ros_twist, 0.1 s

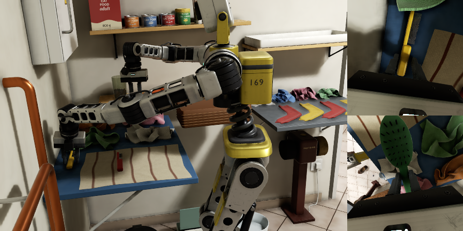R 409 -173 192, 0 0 -100, 100 0 0, 22. L 632 84 18, 17 -19 -97, -96 -24 -12, 35. Base. Camera 106 1279 588, 9 -94 -31, -100 -8 -5

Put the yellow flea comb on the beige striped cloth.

right_twist: {linear: {x: 0.000, y: 0.000, z: 0.000}, angular: {x: 0.00, y: 0.00, z: 0.00}}
right_gripper: {position: 0.012}
left_twist: {linear: {x: 0.002, y: 0.003, z: 0.000}, angular: {x: 0.00, y: 0.00, z: 0.00}}
left_gripper: {position: 0.023}
cmd_vel: {linear: {x: 0.000, y: 0.000}, angular: {z: 0.00}}
